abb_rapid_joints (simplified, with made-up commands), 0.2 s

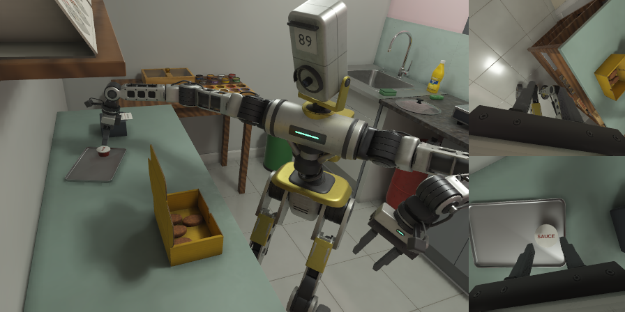R joints 116 101 -111 50 84 -76 -3, 221 -789 76, 17 -18 -97, -73 -68 0, 48. L joints 129 77 -118 116 115 -75 36, 389 270 186, 13 -38 -92, -3 -93 38, 44. Torso joints 348. Base. Camera 1043 261 742, -76 -41 -49, -51 86 7
T_ROB_R: MoveAbsJ [116.0,101.2,-110.8,50.0,84.1,-76.5,-3.5], v10, fine, tool0;
T_ROB_R: g_MoveTo 48.3;
T_ROB_L: MoveAbsJ [128.6,76.8,-118.0,116.0,114.7,-75.4,36.2], v10, fine, tool0;
T_ROB_L: g_MoveTo 44.1;
Set_torso [348.0];
Set_base [0.0,0.0,0.0];

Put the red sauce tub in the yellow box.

T_ROB_R: MoveAbsJ [115.4,98.3,-118.7,45.4,91.3,-71.1,-5.3], v200, fine, tool0;
T_ROB_R: g_MoveTo 67.3;
